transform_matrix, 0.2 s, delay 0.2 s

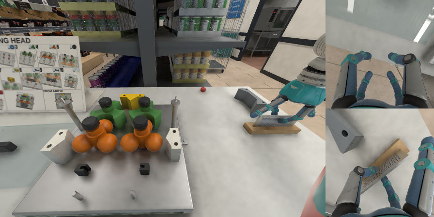R 186 -511 878, -1 1 -100, -87 49 1, 12, tips 0 -16 123, 97 0 108, 0 9 124, -95 0 110. L 382 340 911, 1 -1 -100, 58 -82 1, 54, tips 0 33 123, 33 0 123, 0 -34 123, -33 0 123. Base. Head -30 38. Camera 151 -43 1124, 68 -39 -62, -50 -87 0
right matrix: -0.487 -0.874 -0.007 0.186 -0.874 0.487 0.012 -0.511 -0.007 0.012 -1.000 0.878; gripper: 0.012; thumb: 0.000 -0.016 0.123; index: 0.097 0.000 0.108; middle: 0.000 0.009 0.124; ring: -0.095 0.000 0.110
left matrix: 0.816 0.577 0.011 0.382 0.577 -0.816 -0.008 0.340 0.004 0.013 -1.000 0.911; gripper: 0.054; thumb: 0.000 0.033 0.123; index: 0.033 0.000 0.123; middle: 0.000 -0.034 0.123; ring: -0.033 0.000 0.123
base: 0.000 0.000 0.000
head: -0.523 0.664

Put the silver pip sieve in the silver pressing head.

right matrix: -0.487 -0.873 -0.007 0.186 -0.873 0.487 0.012 -0.511 -0.007 0.012 -1.000 0.878; gripper: 0.001; thumb: 0.000 -0.007 0.123; index: 0.096 0.000 0.109; middle: 0.000 0.006 0.124; ring: -0.096 0.000 0.108
left ring: -0.034 0.000 0.123
